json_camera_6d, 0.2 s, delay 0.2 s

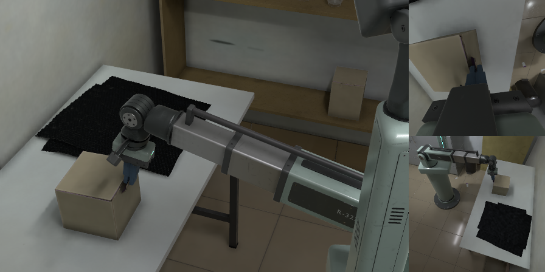R -189 107 1532, -16 75 65, 94 31 -13, 4. Camera 1922, -2 -79 -61
{"arm": {"position": [-0.189, 0.107, 1.532], "rotation": [0.297, -0.589, 0.752, 0.942, 0.310, -0.130], "gripper": 0.004}}

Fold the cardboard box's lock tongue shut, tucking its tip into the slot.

{"arm": {"position": [-0.193, 0.097, 1.526], "rotation": [0.298, -0.587, 0.753, 0.909, 0.414, -0.037], "gripper": 0.017}}
